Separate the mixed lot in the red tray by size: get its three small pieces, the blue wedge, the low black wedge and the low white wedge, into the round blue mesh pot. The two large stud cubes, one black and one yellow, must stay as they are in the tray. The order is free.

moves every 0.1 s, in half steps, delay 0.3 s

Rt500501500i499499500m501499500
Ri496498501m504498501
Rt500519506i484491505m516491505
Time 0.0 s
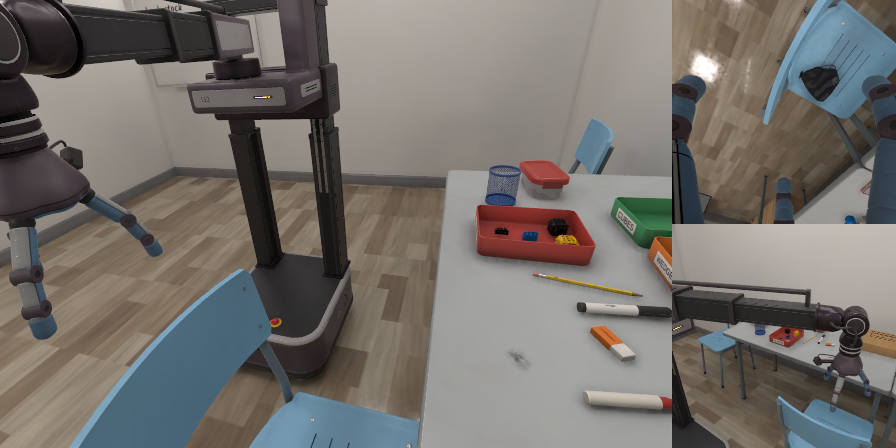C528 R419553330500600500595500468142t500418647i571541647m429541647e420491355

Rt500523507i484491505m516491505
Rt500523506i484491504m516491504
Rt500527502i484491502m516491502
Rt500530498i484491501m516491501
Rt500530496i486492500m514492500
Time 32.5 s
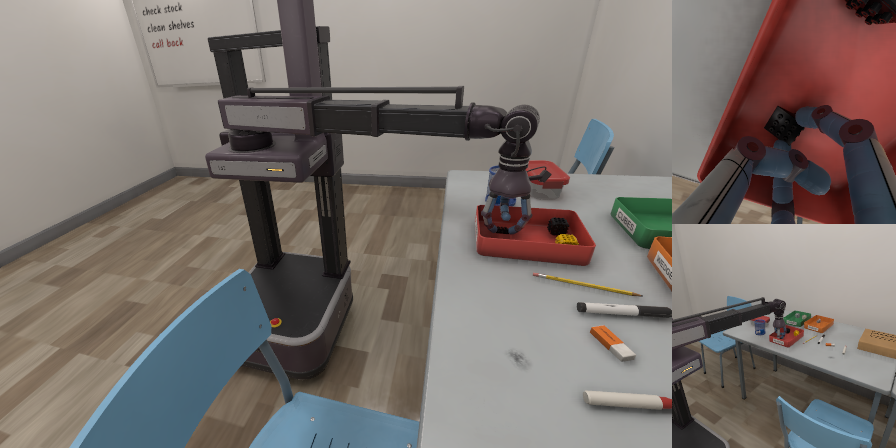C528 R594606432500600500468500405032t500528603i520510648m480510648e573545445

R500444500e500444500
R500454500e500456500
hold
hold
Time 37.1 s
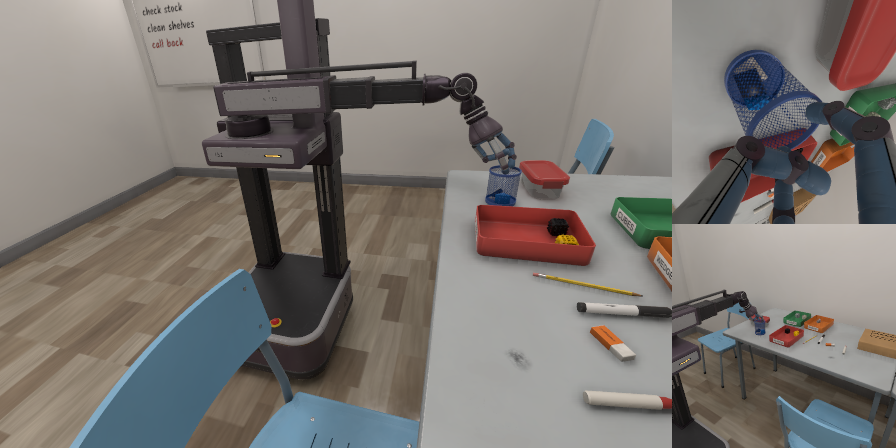C528 R610586476541585467566447447045t500529602i527515647m473515647e560534503

hold
R494484499496498484500t500472534i495497500m505497500
R486466503493496471500t500446543i499500500m500500499
R469450509493494459500t500441537i505503500m495503500
R454442515496494454500t500463515i509505500m491505500
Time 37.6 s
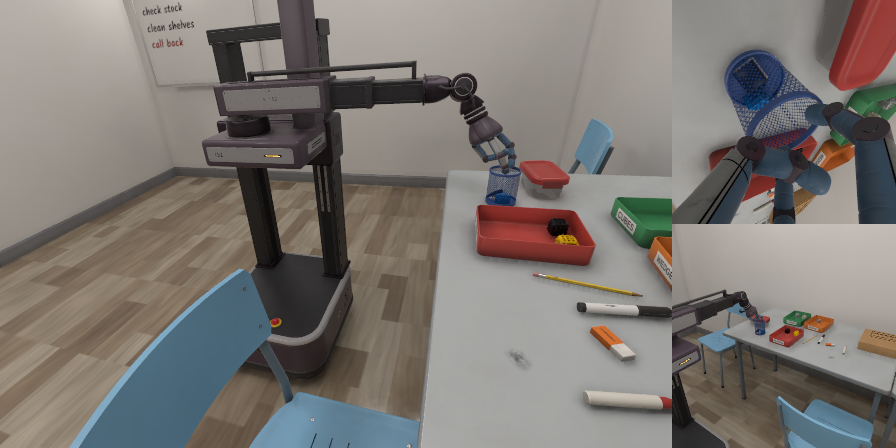C528 R610585476543584467565446447040t500525610i526515647m475515647e559534503

R437444521500494455500t500479503i507504500m493504500
R427448523505496458500t500490501
R431460522505498468500t500494500
R444472517505500478500
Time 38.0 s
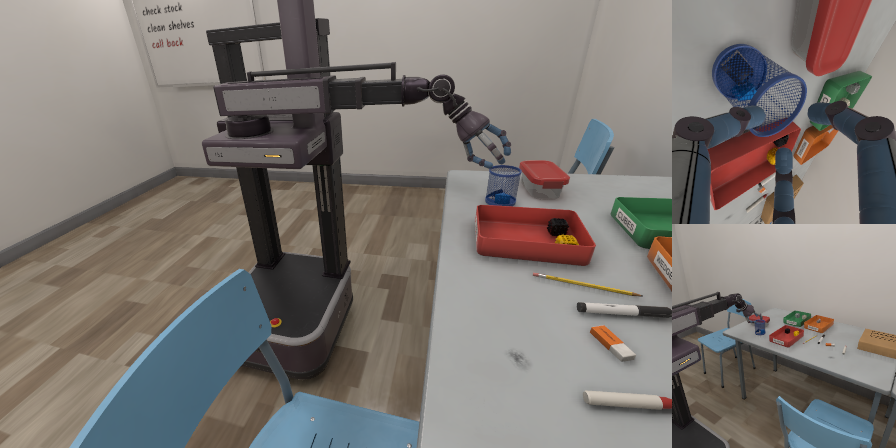C528 R604576478563569466551429451053t500469646i531518647m469518647e541534506

R466484512
hold
R496498501502500498500
hold
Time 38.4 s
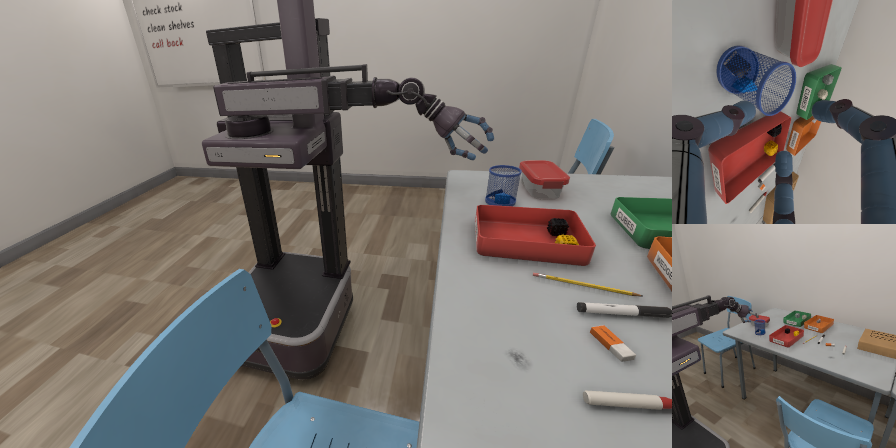C528 R594571481574560468540424449059t500463647i532519647m468519646e525534508

hold
hold
hold
hold
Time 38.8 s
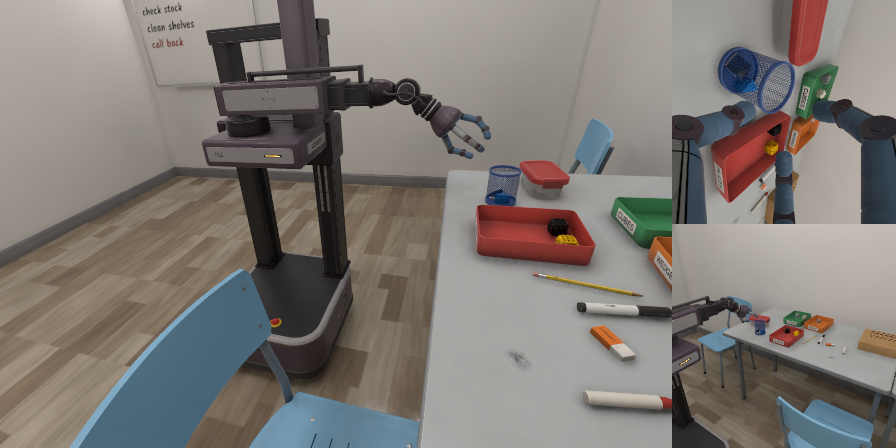C528 R594570481574559469539424449059t500463647i532519647m468519646e524534508

hold
hold
hold
hold
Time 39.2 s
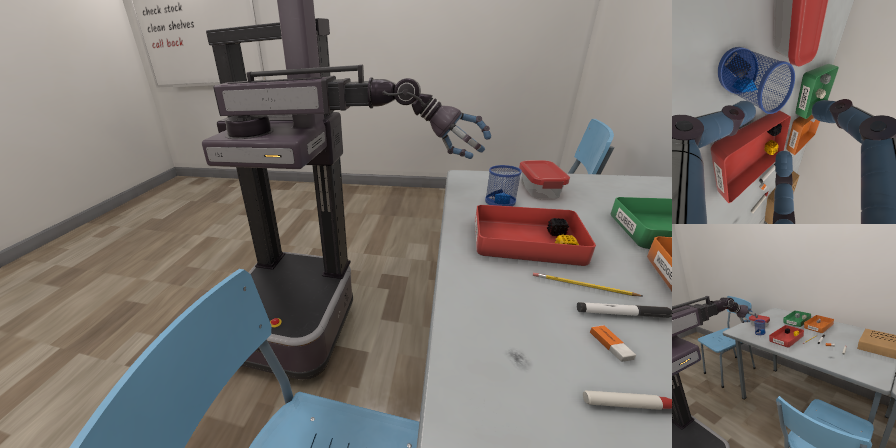C528 R594570481574559469539424448059t500463647i532519647m468519646e524534508

hold
hold
hold
hold
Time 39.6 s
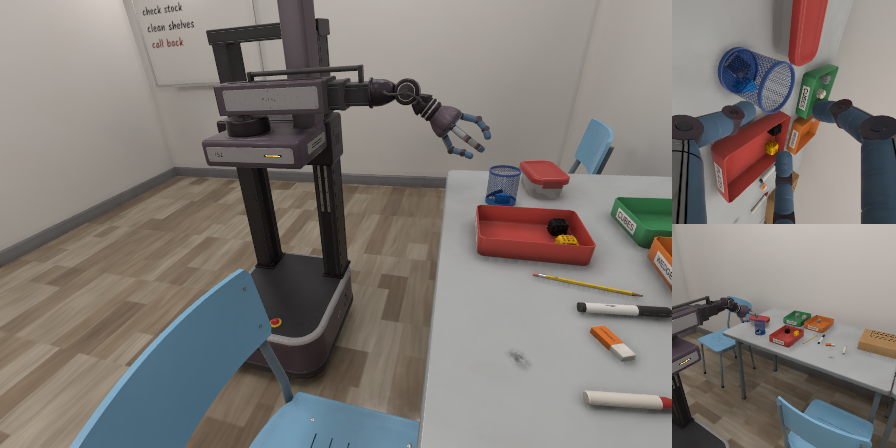C528 R594570481574559469539424448059t500463647i532519647m468519646e524534508

done
